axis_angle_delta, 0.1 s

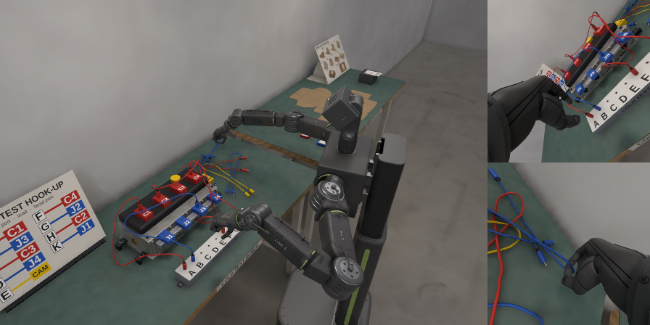R 729 -316 68, 1 0 -100, 100 7 1, 0, tips 14 35 91, 16 43 91, 6 38 53, -8 36 47, -18 35 43. L 380 428 235, 30 12 -95, -92 29 -25, 14, tips 12 -21 105, 13 -58 106, 6 -37 62, -8 -34 55, -18 -33 50. Base. Camera -10 1204 1137, 30 -76 -58, -93 -37 1

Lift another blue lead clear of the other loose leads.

right position: -0.5 0.7 5.4; rotation: 0.14 -0.99 0.00 3.5; thumb: 0.3 1.4 -0.9; index: 0.3 -1.3 -0.9; middle: 0.0 0.0 0.0; ring: 0.0 0.0 0.0; little: 0.1 -0.1 0.1
left position: 0.0 0.0 0.0; rotation: 0.31 -0.95 0.11 0.1; thumb: 0.0 -0.1 0.0; index: 0.0 0.0 0.0; middle: 0.0 0.0 0.0; ring: 0.0 0.0 0.0; little: 0.1 0.0 0.0
base: 0.0 0.0 0.0
